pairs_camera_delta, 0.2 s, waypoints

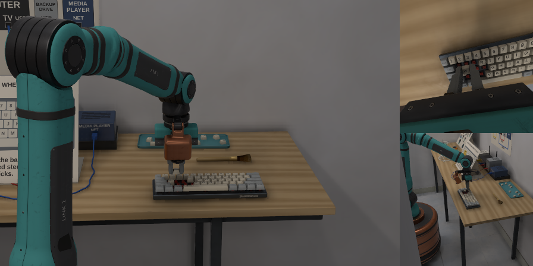R -63 95 1769, -1 95 32, 100 -1 8, 17. Base. Camera 1486, 1 -95 -33

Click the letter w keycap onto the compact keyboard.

position x=+0 y=+18 z=+6 grip=-5 | base forward=+0 left=+0 turn_left=+0.0
